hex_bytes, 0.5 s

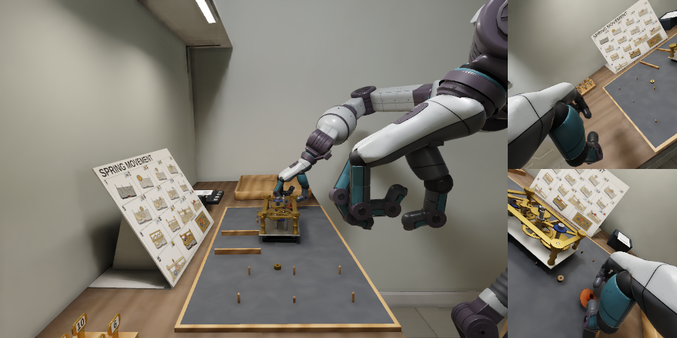R 133 320 1133, 0 100 0, -100 0 -8, 16, tips 24 32 133, 26 84 135, 9 54 93. L 166 145 374, 0 100 -1, 99 0 -11, 18, tips 24 -31 133, 25 -85 135, 9 -54 93. Base. Camera 357, 0 16 99, 100 3 0

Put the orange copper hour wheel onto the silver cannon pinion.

8067FF89C800800800EFB80182980180C795801800800800800800800800800800D90800800800800800800800800800800800800
